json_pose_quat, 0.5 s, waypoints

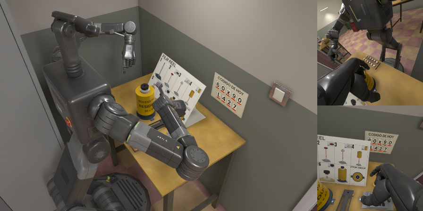R 392 -132 212, 14 47 -87, 95 -31 -1, 44, tips 15 7 125, 15 87 126, 7 43 74, -10 40 66, -21 39 59. L 345 259 286, -17 10 -98, 52 86 0, 53, tips 15 0 124, 15 -93 125, 7 -44 74, -10 -40 66, -21 -40 60. Base. Camera -235 -826 1097, 45 59 -67, 79 -61 0
{"right": {"position": [0.392, -0.132, 0.212], "rotation": [0.154, -0.783, -0.568, -0.203], "gripper": 0.044, "thumb": [0.015, 0.007, 0.125], "index": [0.015, 0.087, 0.126], "middle": [0.007, 0.043, 0.074], "ring": [-0.010, 0.040, 0.066], "little": [-0.021, 0.039, 0.059]}, "left": {"position": [0.345, 0.259, 0.286], "rotation": [0.097, -0.266, -0.959, -0.028], "gripper": 0.053, "thumb": [0.015, 0.000, 0.124], "index": [0.015, -0.093, 0.125], "middle": [0.007, -0.044, 0.074], "ring": [-0.010, -0.040, 0.066], "little": [-0.021, -0.040, 0.060]}, "base": [0.000, 0.000, 0.000]}

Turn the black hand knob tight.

{"right": {"position": [0.393, -0.132, 0.212], "rotation": [0.155, -0.783, -0.567, -0.203], "ring": [-0.010, 0.040, 0.065]}, "left": {"position": [0.344, 0.264, 0.284], "rotation": [0.101, -0.260, -0.960, -0.029], "index": [0.015, -0.094, 0.125], "ring": [-0.010, -0.040, 0.065]}}
